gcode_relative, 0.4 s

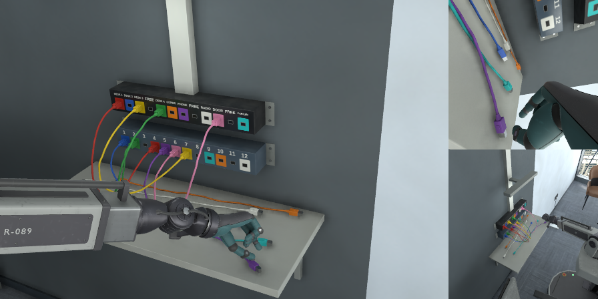R 614 -359 49, 10 -59 -80, 97 -10 20, 2, tips 15 33 121, 16 64 122, 6 36 87, -9 31 78, -19 32 70. Base. Camera -254 -810 820, 76 45 -46, 49 -87 -5

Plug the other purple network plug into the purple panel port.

G91 G1 X-2.1 Y2.2 Z-2.2 A-1.4 B-1.3 C-2.9 S1.1
M100 (thumb) 0.5 4.1 -1.0
M100 (index) 0.4 -3.9 -0.2
